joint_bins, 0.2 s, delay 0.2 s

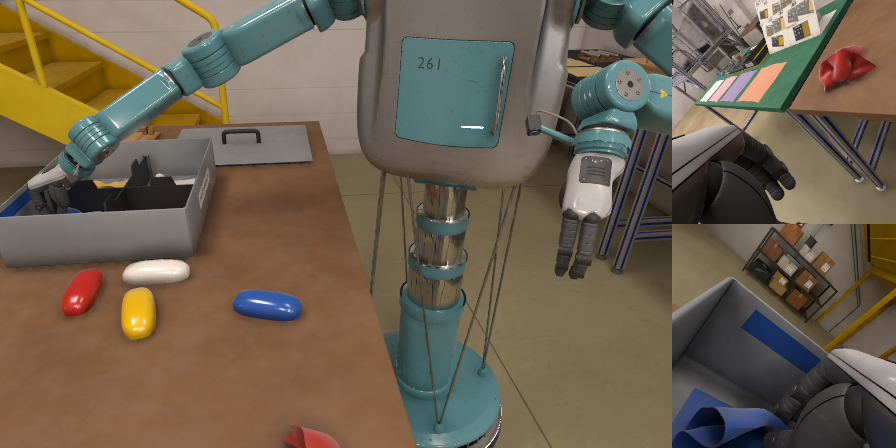R joints 44 57 -56 34 33 -44 81, 420 -751 45, 3 -13 -99, 20 -97 14, 0, tips 14 37 124, 20 51 126, 3 52 125. L joints 39 52 -52 130 28 -85 62, 425 213 172, 0 0 -100, -100 0 0, 34, tips 15 -22 124, 21 -71 125, 4 -71 125. Torso joints 398. Base. Camera 1025 112 510, -82 -31 -48, -35 94 0

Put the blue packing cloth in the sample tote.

128 128 128 128 128 128 128 74 128 128 128 128 127 127 128 130 128 128 128 128 128 128 128 128 91 128 128 128 128 128 128 128 128 128 128 128 128 128
